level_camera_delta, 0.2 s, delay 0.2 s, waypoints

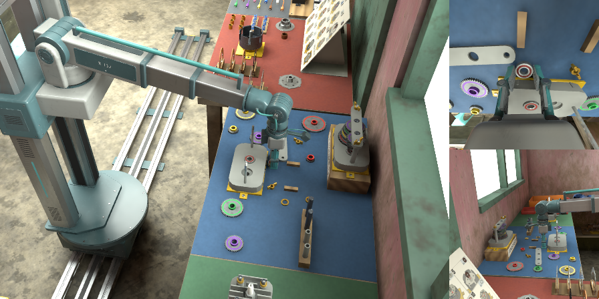R 162 1113 1037, 0 100 0, -6 0 -100, 34. Camera 1134, 0 72 70, 100 0 0

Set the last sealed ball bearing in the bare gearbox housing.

R498481500500501500487
